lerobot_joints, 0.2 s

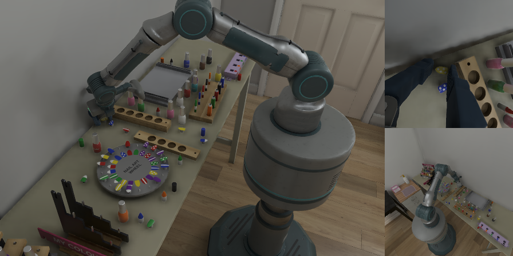R joints -38 59 79 -43 44 -92, 638 328 822, 38 -30 -87, -33 -93 17, 34. Torso joints 189. Base. Camera -248 969 1672, 46 -61 -64, -78 -63 5
{"j1.pos": -38.1, "j2.pos": 58.7, "j3.pos": 79.0, "j4.pos": -43.2, "j5.pos": 43.5, "j6.pos": -92.0, "grip.pos": 38, "t1.pos": 189.2, "forward.pos": 0.0, "left.pos": 0.0, "turn_left.pos": 0.0}

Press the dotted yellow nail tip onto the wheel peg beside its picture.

{"j1.pos": -38.2, "j2.pos": 58.9, "j3.pos": 78.7, "j4.pos": -43.1, "j5.pos": 43.7, "j6.pos": -92.2, "grip.pos": 0, "t1.pos": 189.2, "forward.pos": 0.0, "left.pos": 0.0, "turn_left.pos": 0.0}
